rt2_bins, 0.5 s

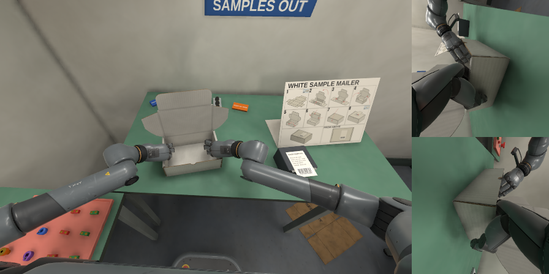R 580 -23 47, 76 13 -64, -18 98 -1, 44, tips 17 17 124, 26 77 125, 6 77 125, -15 77 121. L 537 204 48, 67 6 -74, -10 99 -1, 5, tips 17 -35 124, 24 -57 125, 6 -56 124, -13 -55 121. Base. Head 3 50. Camera 138 3 648, 64 3 -77, 5 -100 0

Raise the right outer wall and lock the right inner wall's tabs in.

0 122 128 141 128 132 128 138 128 128 128 128 128 128 128 128 128 128 128 128 128 128 128 128 128 128 255 128 128 128 128 128 128 128 128 128 128 128 128 128 128 128 128 128
